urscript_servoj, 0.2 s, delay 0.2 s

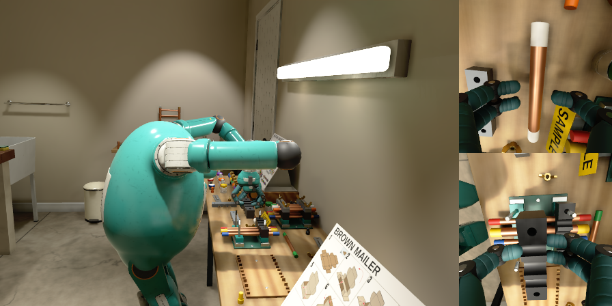R joints 96 42 -78 121 90 -84 108, 324 -32 138, 0 -1 -100, 99 -14 0, 25, tips 0 -23 129, 12 18 130, -12 19 130. L joints 94 62 -103 109 -93 61 62, 422 208 33, 0 1 -100, 100 -7 0, 37, tips 0 28 130, 12 -26 131, -12 -26 131. Torso joints 477. Base. Camera -98 -1307 607, 25 95 -19, 97 -25 3
servoj([1.6767, 0.7245, -1.3687, 2.1203, 1.5691, -1.4672, 1.8883]) # right
rq_move(205) # right
set_thumb([0.000, -0.023, 0.129]) # right
set_index([0.012, 0.018, 0.130]) # right
set_middle([-0.012, 0.019, 0.130]) # right
servoj([1.6380, 1.0806, -1.7912, 1.9086, -1.6150, 1.0573, 1.0902]) # left
rq_move(180) # left
set_thumb([0.000, 0.028, 0.130]) # left
set_index([0.012, -0.026, 0.131]) # left
set_middle([-0.012, -0.026, 0.131]) # left
set_torso([0.477])
set_base([0.000, 0.000, 0.0000])

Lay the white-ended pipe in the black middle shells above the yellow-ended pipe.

servoj([1.6910, 0.6879, -1.3768, 2.1481, 1.5744, -1.4899, 1.9566]) # right
rq_move(235) # right
set_thumb([0.000, -0.015, 0.125]) # right
set_index([0.012, 0.011, 0.127]) # right
set_middle([-0.012, 0.011, 0.127]) # right
servoj([1.6385, 1.0811, -1.7921, 1.9101, -1.6168, 1.0576, 1.0904]) # left
